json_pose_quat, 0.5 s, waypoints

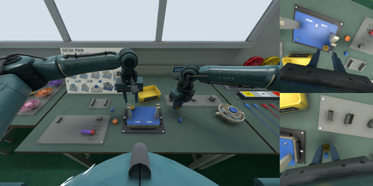R 446 -205 50, -1 -1 -100, 37 -93 1, 23. L 437 43 109, 0 1 -100, -8 100 1, 39. Base. Head 0 42. Camera 113 0 448, 74 0 -67, 0 -100 0
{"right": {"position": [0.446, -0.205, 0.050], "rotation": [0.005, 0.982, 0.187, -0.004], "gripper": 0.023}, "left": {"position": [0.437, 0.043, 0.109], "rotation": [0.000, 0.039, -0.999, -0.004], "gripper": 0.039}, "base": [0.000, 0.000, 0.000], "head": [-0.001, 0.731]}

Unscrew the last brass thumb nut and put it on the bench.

{"right": {"position": [0.447, -0.206, 0.040], "rotation": [0.005, 0.985, 0.174, -0.004], "gripper": 0.015}, "left": {"position": [0.438, 0.043, 0.095], "rotation": [-0.002, 0.039, -0.999, -0.002]}, "head": [-0.001, 0.730]}
